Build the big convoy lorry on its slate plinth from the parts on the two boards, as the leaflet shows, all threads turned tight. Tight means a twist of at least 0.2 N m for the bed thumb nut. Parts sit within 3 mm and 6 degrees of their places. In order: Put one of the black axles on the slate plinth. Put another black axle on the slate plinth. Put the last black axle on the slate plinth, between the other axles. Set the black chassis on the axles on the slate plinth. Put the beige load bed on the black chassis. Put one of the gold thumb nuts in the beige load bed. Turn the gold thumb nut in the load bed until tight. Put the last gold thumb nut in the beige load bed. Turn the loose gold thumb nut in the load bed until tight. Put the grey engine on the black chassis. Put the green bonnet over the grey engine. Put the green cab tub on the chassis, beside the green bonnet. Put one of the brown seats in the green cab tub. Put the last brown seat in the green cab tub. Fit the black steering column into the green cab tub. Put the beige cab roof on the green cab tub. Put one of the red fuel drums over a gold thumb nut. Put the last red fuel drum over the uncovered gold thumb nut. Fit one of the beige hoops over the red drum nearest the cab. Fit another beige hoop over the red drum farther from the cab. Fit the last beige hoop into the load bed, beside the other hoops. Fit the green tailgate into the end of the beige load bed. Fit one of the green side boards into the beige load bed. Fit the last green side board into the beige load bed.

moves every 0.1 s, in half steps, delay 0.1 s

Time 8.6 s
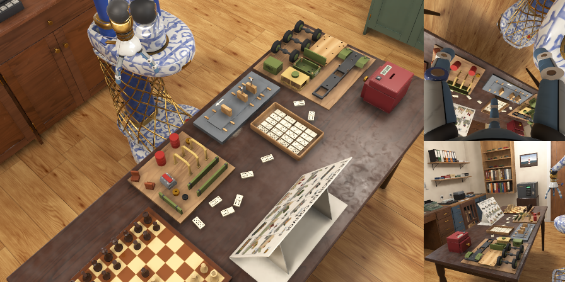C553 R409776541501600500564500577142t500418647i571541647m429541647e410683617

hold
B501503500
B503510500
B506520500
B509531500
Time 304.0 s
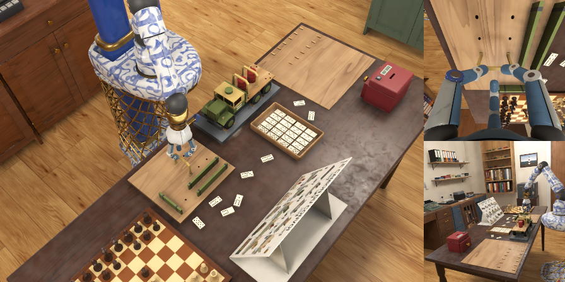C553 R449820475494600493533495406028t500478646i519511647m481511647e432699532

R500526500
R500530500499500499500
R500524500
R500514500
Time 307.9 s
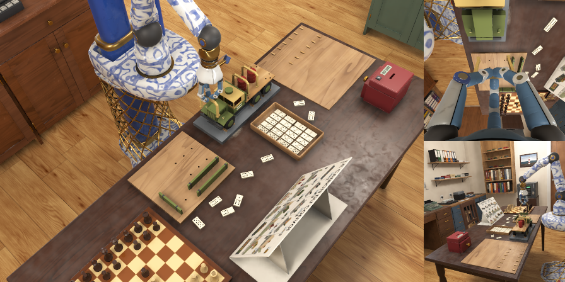C553 R482787519494599492531494405004t500490645i506500645m488507647e430685568

R586480615503500500500
R587482614t500509496i486499493m517489490
R587484614
R586488615503502500500m517489489
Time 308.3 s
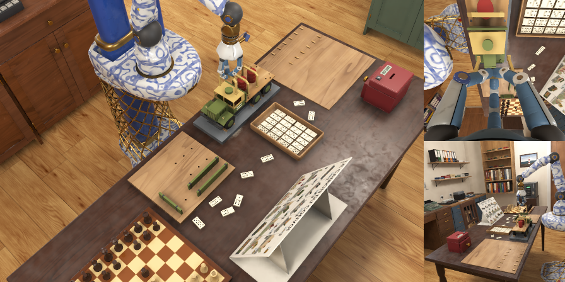C553 R497783540493599492531495405004t500490645i506500645m488506647e433685570

R586494615e555516485
R583514612
R577538604i487498493
R563572587
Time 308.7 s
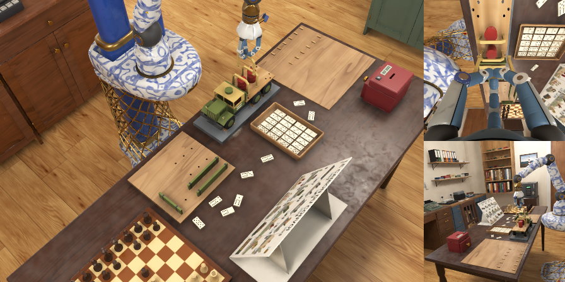C553 R515783563492599493530496405004t500490645i506501645m487506647e444688568

R548594562
R528588540
R517564526
R507532513
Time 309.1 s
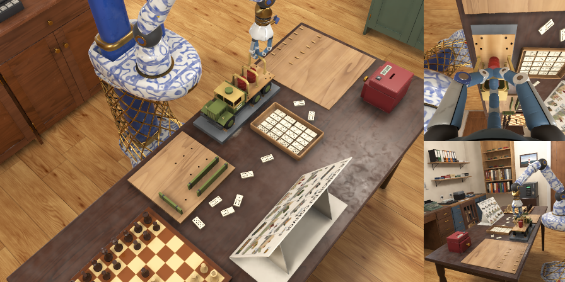C553 R525801578492599493530496405004t500490645i506501645m487506647e463697566

R503512503
hold
hold
hold
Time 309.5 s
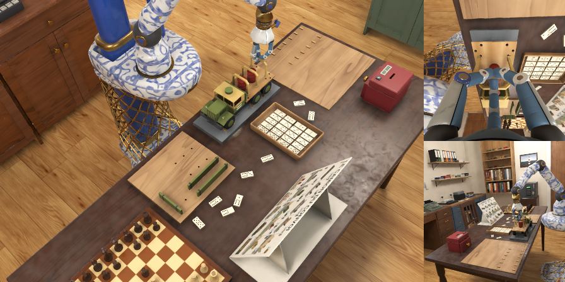C553 R526803579493600494530496405004t500490645i506501645m487506647e463698566

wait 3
Rt500509495i488499494m518490489
hold
hold
R500500500
R500502500499500501500
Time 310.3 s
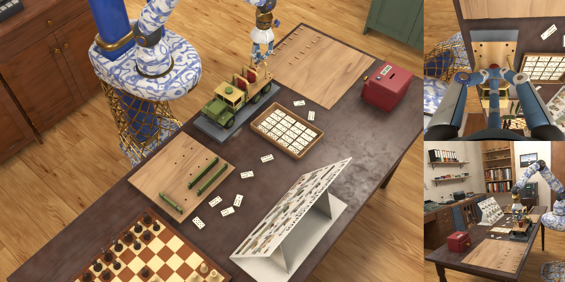C553 R526803579493600494530496405004t500491645i506501645m488507647e463698566

R501504501497500503500
R501506501496500501500
R500506500
R500506500499500501500
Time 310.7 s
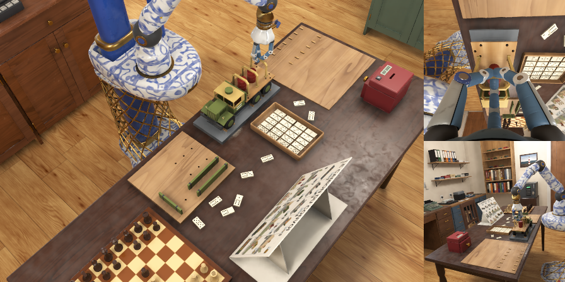C553 R526804579492599492530494405004t500491645i506501645m488507647e465698567

R500506500
R500506500
R499506499
R500508500
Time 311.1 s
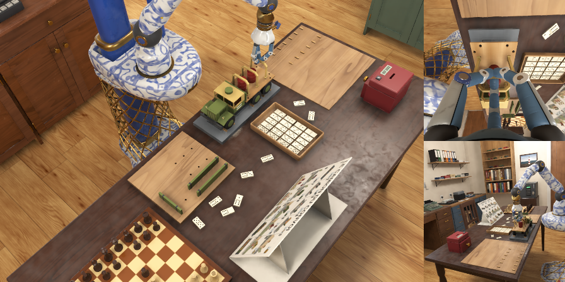C553 R526806579491599491531494405004t500491645i506501645m488507647e466699567

R500508500
R500510500
R500508500
Ri488500494
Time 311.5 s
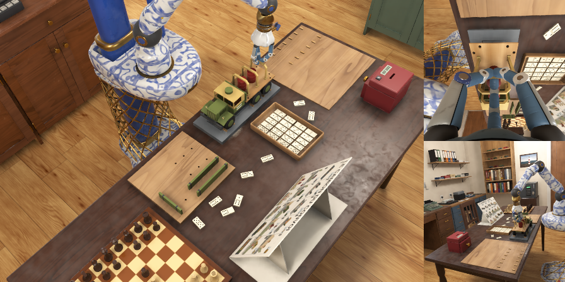C553 R526808579491599491531494405004t500491645i506501645m488507647e467700567

R500500500
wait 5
Rt500505497i493500497m511493494
Rt500501499i499500499m502499499
Rt500499500i501500500m499500500
Rt500499500i501501500m499501500
Rt500498500i502501500m499501500
Rt500497500i502502500m499501499
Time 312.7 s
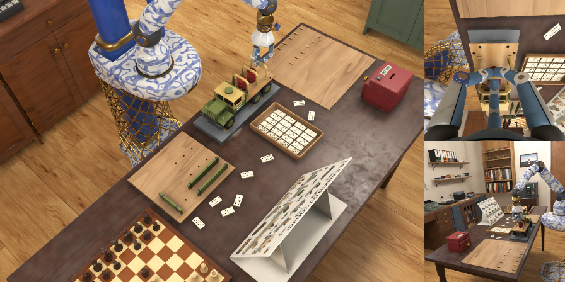C553 R526808579491599491531494405008t500489645i508502645m485508648e467700567

Rt500493500i509506500m496502499
Rt500493501i508507501
Rm498501500
Rt500498501
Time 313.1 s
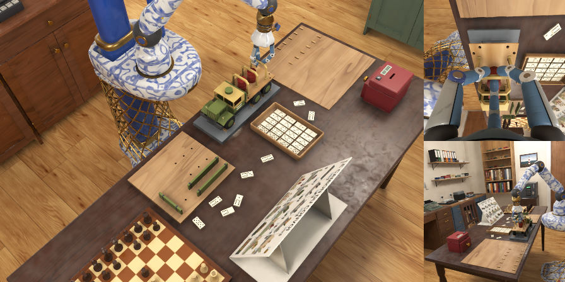C553 R526808579491599491531494405021t500482646i515508646m482510647e467700567

Rm501500500
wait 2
R499476499t500495501i505503501m496502500
R496454496t500489501i510506501m491505500
R486454477500494497500t500484500i514508500m487507500
